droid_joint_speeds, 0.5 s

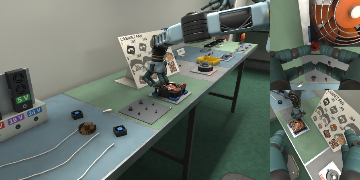R joints 48 75 -23 135 97 -62 89, 433 -146 387, 50 63 -60, 82 -57 9, 112, tips 19 -66 131, 19 66 131, -19 66 131, -19 -66 131. L joints 78 36 -100 75 -101 77 -138, 541 236 51, 0 13 -99, -100 1 0, 12, tips 19 15 109, 19 -13 108, -19 -9 109, -19 9 108. Torso joints 782. Base. Camera 25 1089 462, 55 -74 -39, -80 -60 0

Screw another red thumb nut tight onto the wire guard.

[0.00, 0.00, 0.00, 0.00, 0.00, 0.00, 0.00, 0.00, 0.000, 0.000, 0.000, 0.000, 0.000, 0.000, 0.000, 0.000, 0.000, 0.000, 0.000, 0.000, -0.05, -0.02, 0.09, -0.11, 0.25, 0.09, 2.04, 0.88, 0.000, 0.000, 0.000, 0.000, 0.003, -0.001, 0.000, -0.009, 0.000, 0.000, 0.010, 0.000, 0.000, 0.000, 0.000, 0.000]
